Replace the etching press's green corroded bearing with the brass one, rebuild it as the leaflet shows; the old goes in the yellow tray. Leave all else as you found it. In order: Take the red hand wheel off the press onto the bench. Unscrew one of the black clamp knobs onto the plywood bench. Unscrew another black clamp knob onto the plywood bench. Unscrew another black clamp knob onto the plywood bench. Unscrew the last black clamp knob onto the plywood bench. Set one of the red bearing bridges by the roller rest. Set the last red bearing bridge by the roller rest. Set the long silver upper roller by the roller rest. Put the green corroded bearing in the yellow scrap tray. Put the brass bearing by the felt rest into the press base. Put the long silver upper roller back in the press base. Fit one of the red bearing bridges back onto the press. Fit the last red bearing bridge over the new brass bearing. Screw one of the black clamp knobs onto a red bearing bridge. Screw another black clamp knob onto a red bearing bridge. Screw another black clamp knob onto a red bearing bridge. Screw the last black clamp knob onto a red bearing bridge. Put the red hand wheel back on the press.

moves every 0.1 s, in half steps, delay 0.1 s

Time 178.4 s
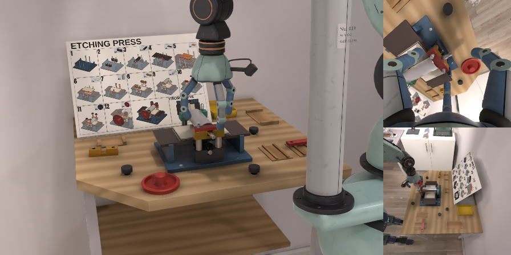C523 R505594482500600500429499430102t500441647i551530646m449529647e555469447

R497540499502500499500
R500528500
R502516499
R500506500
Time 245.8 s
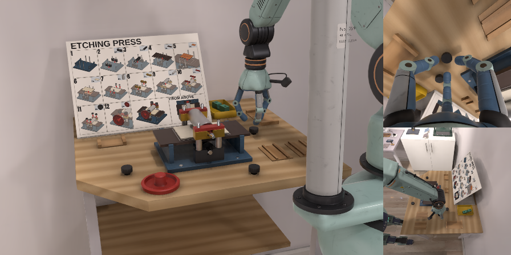C523 R539616538500600500420500439038t500473647i523514646m477513646e562490482

hold
hold
R500508500
R500518500
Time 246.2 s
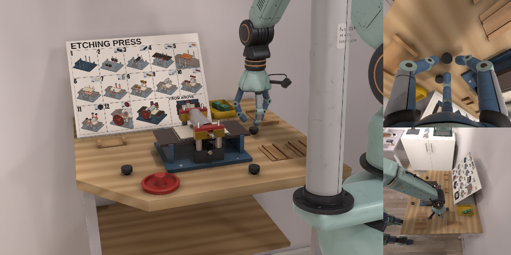C523 R539617537500600500420500439038t500473647i523514646m477514647e562490482

R502526499
R503532501
R501526502
R500518500
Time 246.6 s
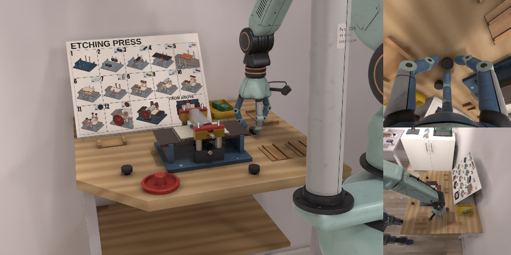C523 R539623538500600500420500439038t500473647i523514646m477514647e561494485

hold
hold
Rt500505500i497498500m504497500
R500500500
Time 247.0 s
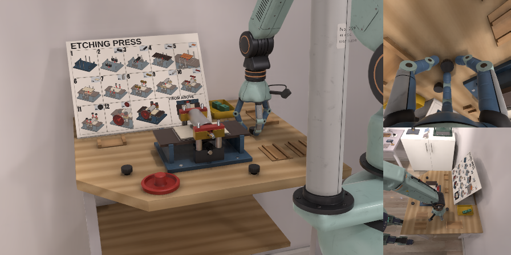C523 R539623538500600500420500439036t500474647i523513646m477513647e561494485

Rt500505500i497498500m505497500
Rt500504500i497498500m505498500
Ri497498500
Rt500501500i500499500m501500500
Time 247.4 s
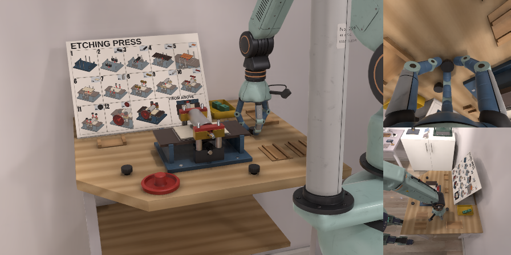C523 R539623538500600500420500439026t500480647i519511646m482510647e561494485

Rt500504498i495497498m506496497
Rt500508496i490494495m511493494
Rt500511495i487493493m513492492
Rt500510496i488493494m512493494
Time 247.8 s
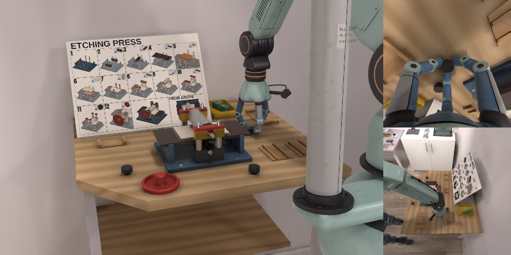C523 R539623538500600500420500439022t500481646i518510645m484509646e561494485

hold
Ri489494495
Rm512493494
R500498500500498500500
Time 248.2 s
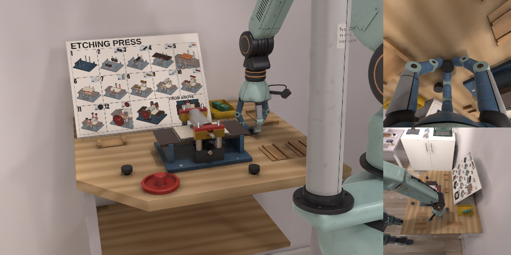C523 R539623538500600500421500439022t500482646i518510645m484509646e561494485

R497488499500492500500
R492474497500484500500
R476454491500464500500
R457440485497446499500
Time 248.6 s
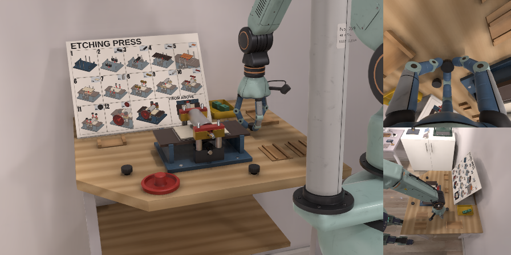C523 R537617537500600500431500428022t500482646i518510645m484510646e560491482

R441432479498438501500
R432430477500436500500
R426432475500436500500
R423436472498436501500
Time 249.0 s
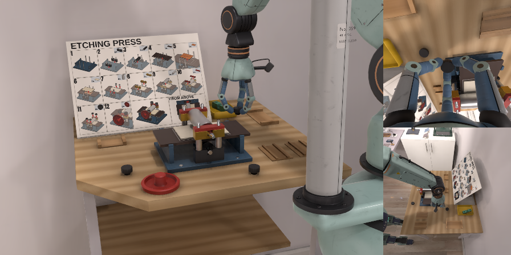C523 R520600531500600500478500402022t500482646i518510645m484510646e556484473

R418442472498434501500
R418448472498432501500
R432466477498434501500
R447484481500440500500
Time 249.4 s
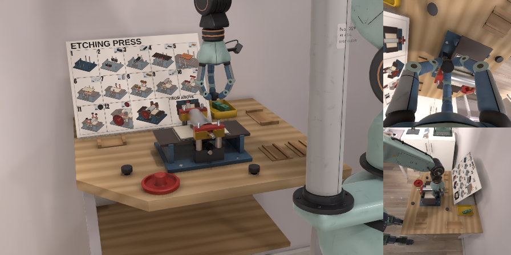C523 R504591525501600500529500404022t500482646i518510645m484510646e551482468

R465502487500454500500i488495495m512492494
R482512495499468503500
R495510498499484503500
hold
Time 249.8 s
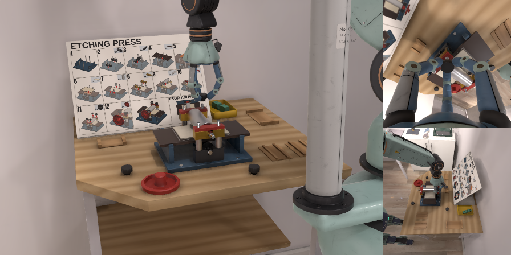C523 R501592524500600500548500412022t500482646i517511645m483509646e548484467

R500500500
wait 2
R501506502
R501510502500502500500
R500512500
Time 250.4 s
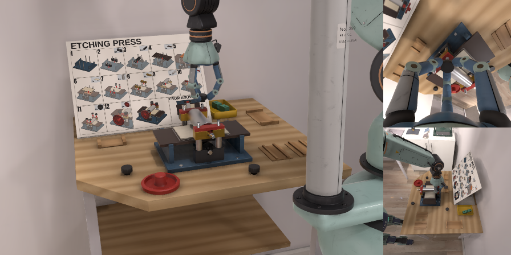C523 R501593524500600500547500412022t500482646i517511645m483509646e548484468

R500512500
R500512500
R500510500
R500506500
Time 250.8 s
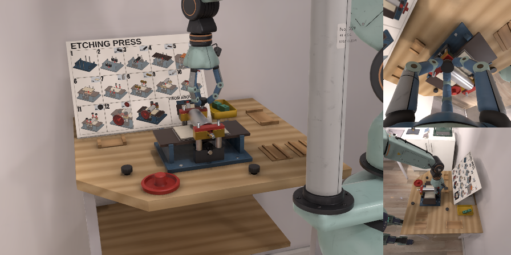C523 R501596524500600500547500412022t500482646i517511645m483509646e547485469

Ri489493495m513493494
hold
hold
R500502500500550500500
R500502500500600500500
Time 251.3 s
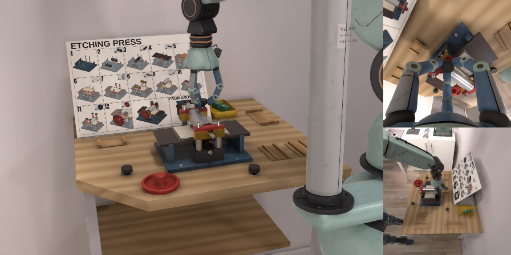C523 R500596524500600500533500405022t500482646i518510645m484510646e548485469

R500502500499616498500
R500502500499620498500
R500502500502620499500
R500502500502620499500
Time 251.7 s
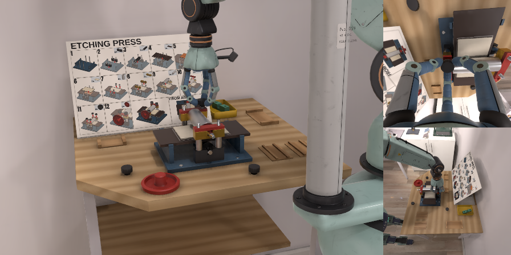C523 R501596524500600500447500415022t500482646i518510646m484510646e547485469

R500502500500618500500
R500502500500620500500
R500502500500620500500
R498502501500618500500i487495494m511492494
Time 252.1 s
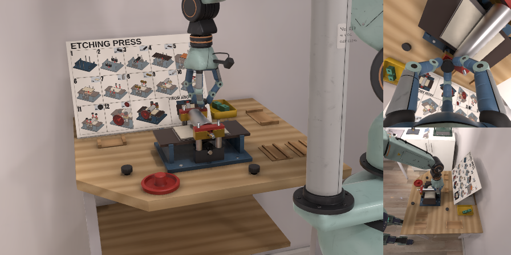C523 R501596524500600500400500500022t500482646i518510646m485510646e548485469

R498502501500620500500
R498502501500618500500
R498502501500618500500
R498502501500620500500
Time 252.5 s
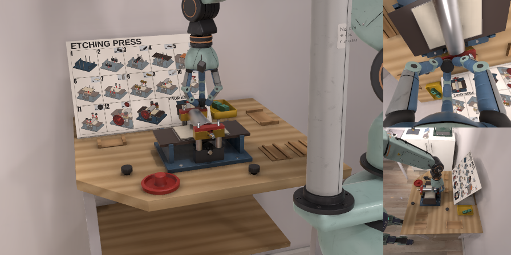C523 R501596524500600500438500578022t500481646i518510645m484509646e547485469

R498502501500620500500
R498502501500618500500
R499502503502618499500i488496495
R499502503502618499500
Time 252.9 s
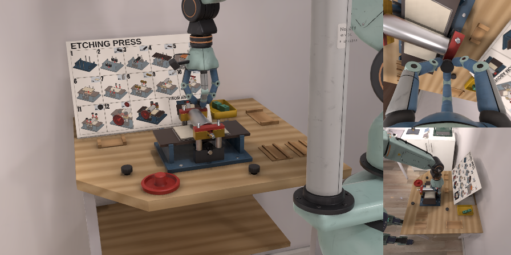C523 R501596524500600500511500599022t500481646i517510645m484509646e547485469

R498502501500620500500
R499502503500620500500
R499502503502618499500
R501500502502618499500
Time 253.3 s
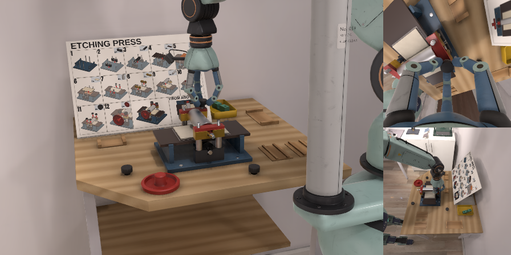C523 R501596524500600500590500543022t500482646i517511645m483509646e547485469

R501500502502618499500
R501502502500618500500t500507497i492496497m510494496
R500502500500618500500t500502499i497499499m503498499
R500500500502610499500t500499500i501500500m499500500
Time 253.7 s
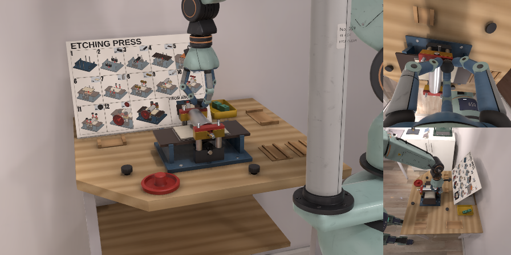C523 R501596524500600500594500466023t500481646i517511646m483509646e547485469

R500502500502568499500t500497500i503502500m497501500
R500502500500524500500t500495500i504503500m496502500
Rt500493500i506504500m494503500
Ri503501501m496503500
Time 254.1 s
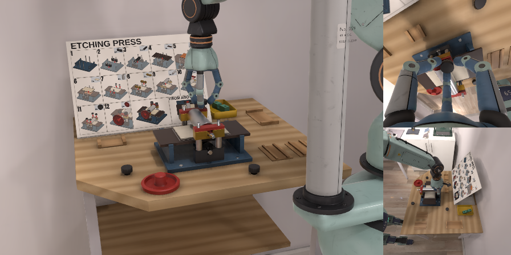C523 R501596524500600500580500439035t500475646i522514646m478512647e548485469

R500498500500492500500i502500501
R500496500500450500500
R500494500500406500500
R500494500500386500500
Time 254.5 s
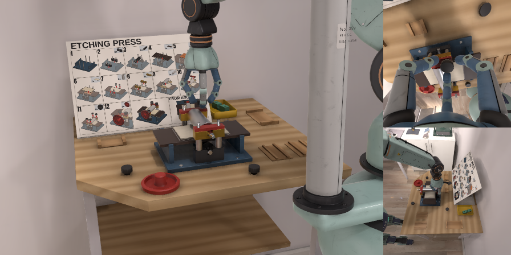C523 R501595524500600500599500484038t500473646i523513647m477513647e548485469

R500498500500382500500
R500500500498382501500
R500500500498382501500
R500500500500384500500
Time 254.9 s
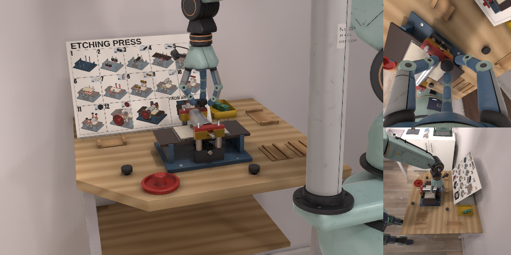C523 R501595524500600500574500567038t500473646i523513647m477513647e548485468

R500500500500382500500
R500500500498382501500
R500500500498382501500
R501500502500382500500
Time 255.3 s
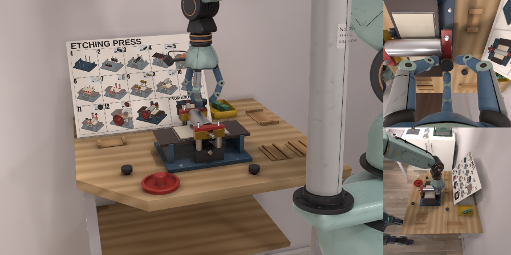C523 R501595524500600500506500600038t500473646i523513647m477513647e548485468

R500500500500382500500
R500500500498382501500
R500500500498380501500
R500502500500382500500
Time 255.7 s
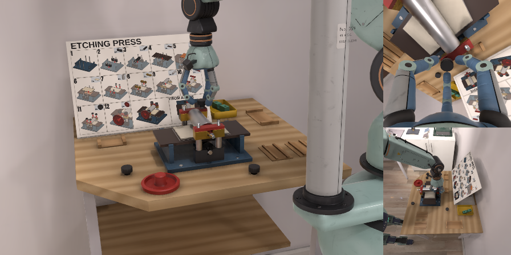C523 R501595524500600500425500566038t500473646i523513647m477513647e548485469

R500500500500382500500
R498500501500382500500
R498500501500382500500
R500500500498382501500
